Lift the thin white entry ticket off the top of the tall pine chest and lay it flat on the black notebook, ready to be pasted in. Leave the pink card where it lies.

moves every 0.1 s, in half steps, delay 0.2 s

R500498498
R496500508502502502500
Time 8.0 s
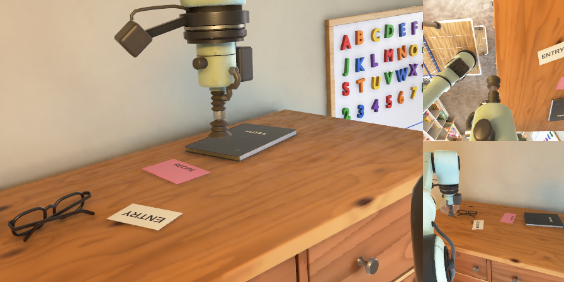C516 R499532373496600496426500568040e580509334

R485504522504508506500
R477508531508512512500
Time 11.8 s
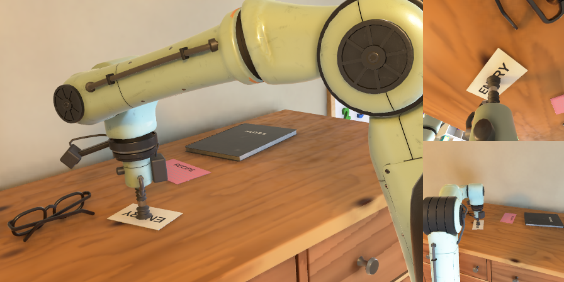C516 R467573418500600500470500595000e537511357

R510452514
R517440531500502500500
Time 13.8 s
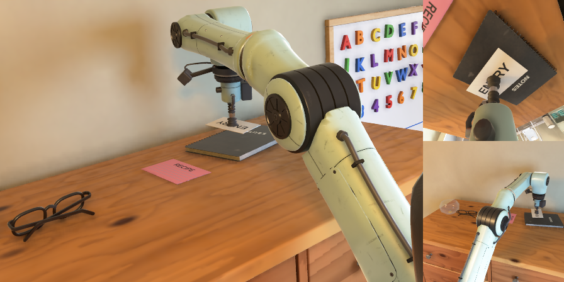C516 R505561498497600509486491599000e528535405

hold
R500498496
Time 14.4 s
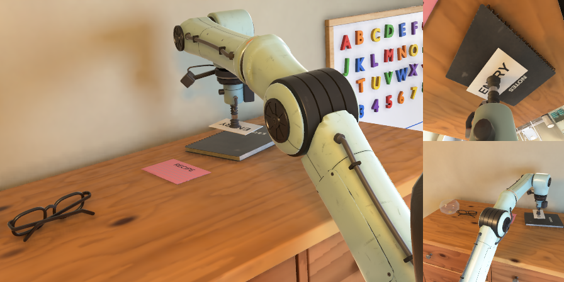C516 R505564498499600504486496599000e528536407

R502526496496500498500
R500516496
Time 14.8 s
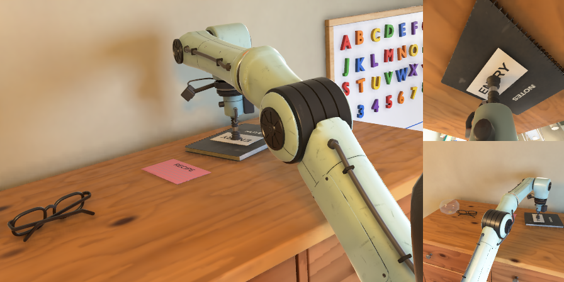C516 R506570498501600500486500599000e527539409

hold
R500502498500500500530
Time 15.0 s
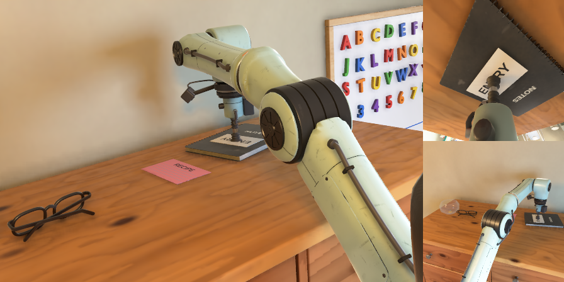C516 R506570498500600500486500599000e527539409

hold
hold
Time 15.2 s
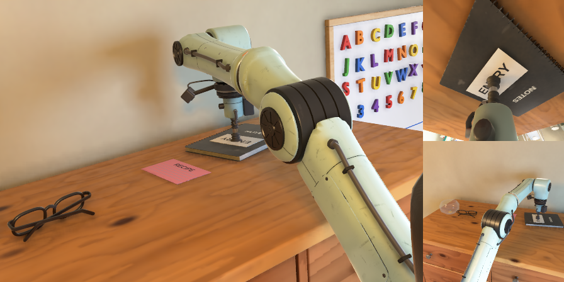C516 R506570498500600500486500599000e527539409

hold
R502496496
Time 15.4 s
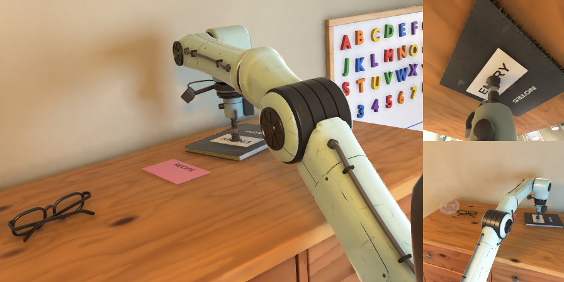C516 R505570498500600500486500599040e527539409

R502480496
R502462494504500502500
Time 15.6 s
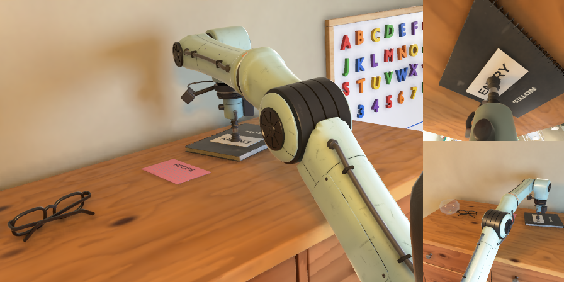C516 R505570498500600500486500599040e527539409

R502450490516500506500
R504444484528500509500
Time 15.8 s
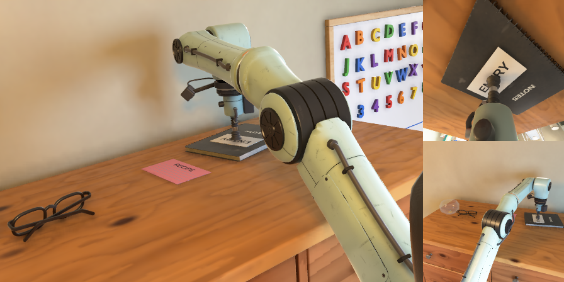C516 R506567498500600501486499599040e527538408

R507444480534500511500
R507448478534500513500
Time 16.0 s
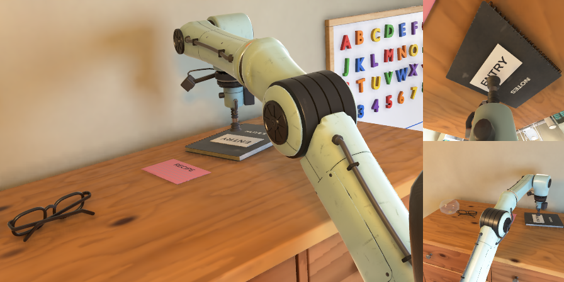C516 R506561497497599511486488598040e529532402

R509450474534500513500
R511454470536500511500
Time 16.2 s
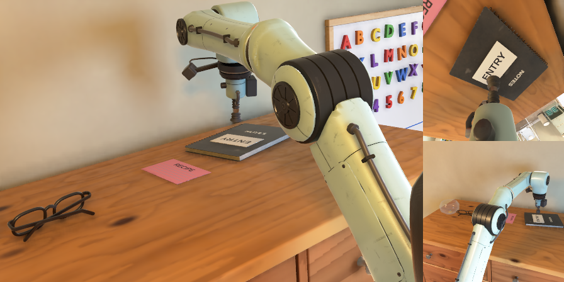C516 R507555495492597524487475596040e532525393

R511456464536500511500
R513458462534500513500
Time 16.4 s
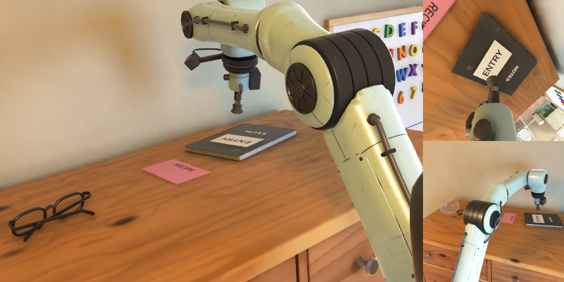C516 R508551492488592536488462592040e536519384

R515462460534500513500
R515464456536500511500
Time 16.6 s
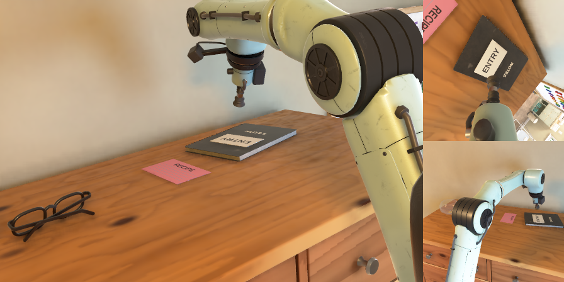C516 R510545487482584551491447585040e540514374

R515466452536500511500
R517470452534500513500
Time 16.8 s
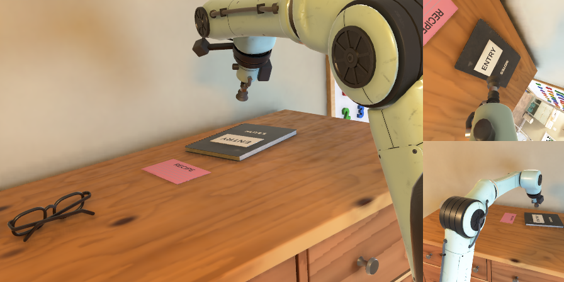C516 R511543484480578559493439579040e546511364

R517474454528500511500
R513478458520500507500
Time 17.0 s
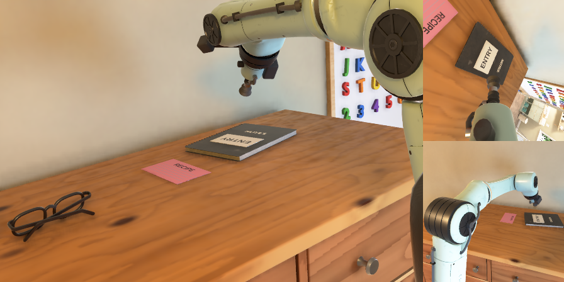C516 R512539479476569568496429570040e552508355

R507486474512500504500
R502494490
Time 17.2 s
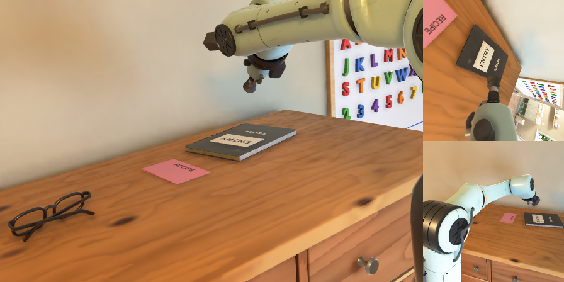C516 R514537474475563574498424564040e558507349

R502498498500500500500
hold
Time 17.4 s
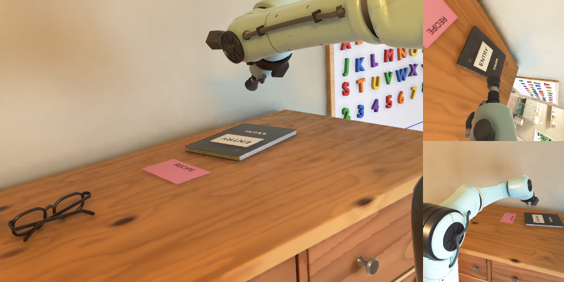C516 R514537473474561575499422563040e559507347

R500498498
hold
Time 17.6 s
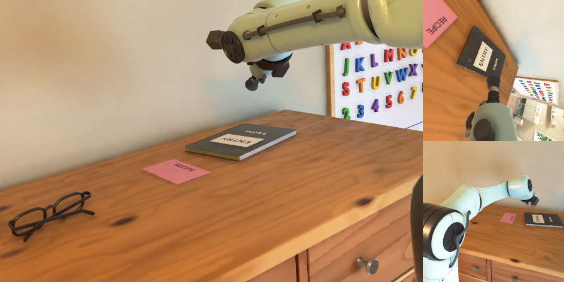C516 R514537474474561575498422563040e559507347

hold
hold
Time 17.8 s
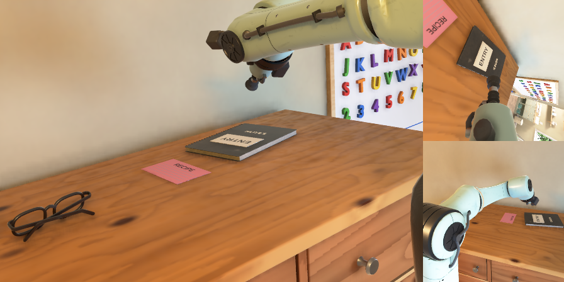C516 R514537474474561575498422563040e559507347

hold
hold
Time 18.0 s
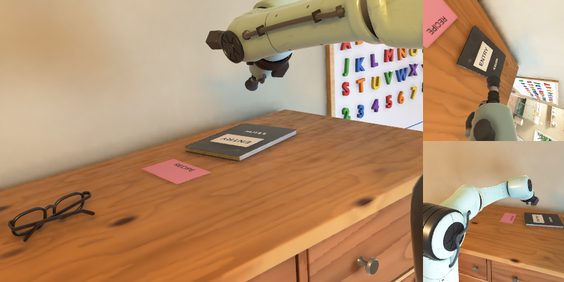C516 R514537474474561575498422563040e559507347

hold
hold
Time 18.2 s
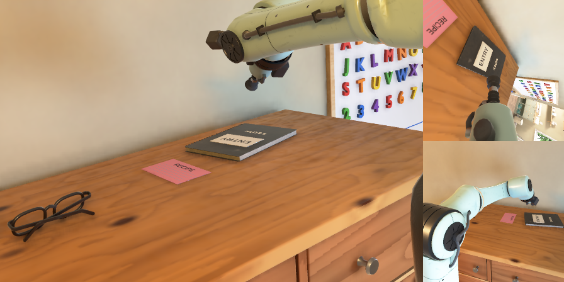C516 R514537474474561575498423563040e559507347

hold
hold
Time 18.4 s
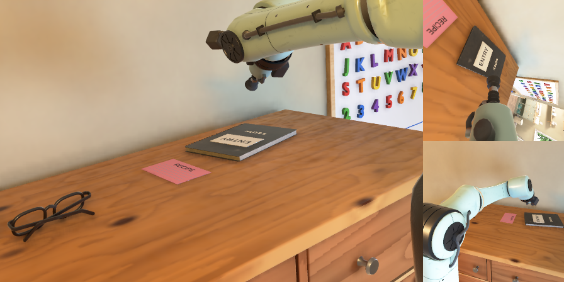C516 R514537474474561575498423563040e559507347

done
